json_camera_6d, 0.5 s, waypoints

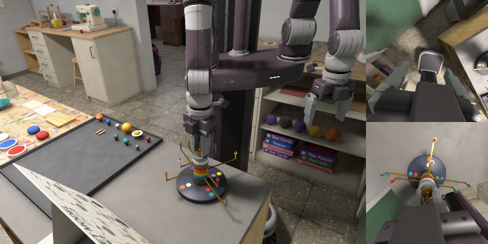R 55 83 767, 6 85 52, -69 -34 64, 27. L 432 -13 759, 6 85 52, -99 12 -9, 94. Base. Camera 621, -6 -86 -51
{"right": {"position": [0.055, 0.083, 0.767], "rotation": [-0.723, 0.392, -0.569, -0.688, -0.341, 0.641], "gripper": 0.027}, "left": {"position": [0.432, -0.013, 0.759], "rotation": [0.139, 0.505, -0.852, -0.989, 0.120, -0.090], "gripper": 0.094}, "base": [0.000, 0.000, 0.000]}

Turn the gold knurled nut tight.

{"right": {"position": [0.054, 0.084, 0.766], "rotation": [-0.912, -0.165, 0.377, 0.407, -0.492, 0.770], "gripper": 0.000}, "left": {"position": [0.432, -0.013, 0.759], "rotation": [0.139, 0.504, -0.852, -0.989, 0.120, -0.090], "gripper": 0.094}, "base": [0.000, 0.000, 0.000]}
